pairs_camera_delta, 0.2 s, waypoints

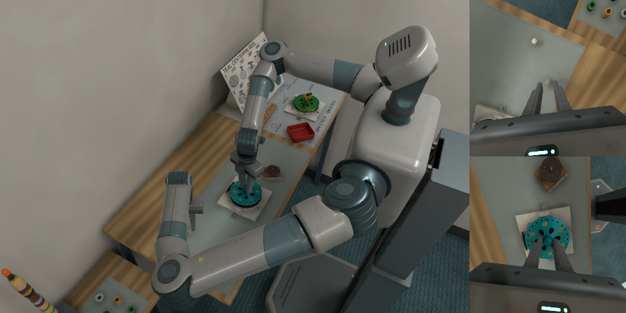R 44 120 1333, 0 68 73, 68 53 -50, 28. L -169 255 1250, 1 68 74, -100 1 0, 27. Base. Camera 1139, -1 -68 -73

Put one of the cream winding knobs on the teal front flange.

R: position x=+0 y=+0 z=+0 rotation rx=+0.1 ry=+12.3 rz=+13.2 grip=-28 | L: position x=+0 y=+0 z=+0 | base forward=+0 left=+0 turn_left=+0.0
